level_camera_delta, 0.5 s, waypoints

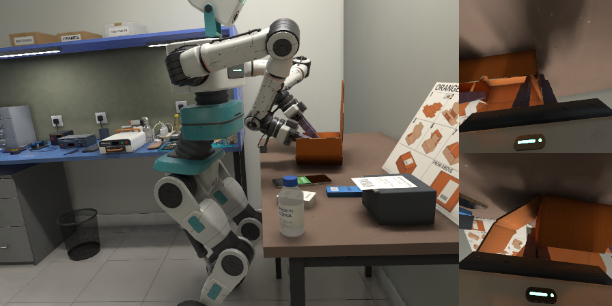R 300 253 987, 87 41 -28, 31 0 95, 2. L 318 260 1170, 58 79 -21, 31 3 95, 24. Base. Camera 303, -2 23 97, 100 8 0

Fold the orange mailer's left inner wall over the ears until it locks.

R501502500500500500498 L502505507503500499476 B500500500
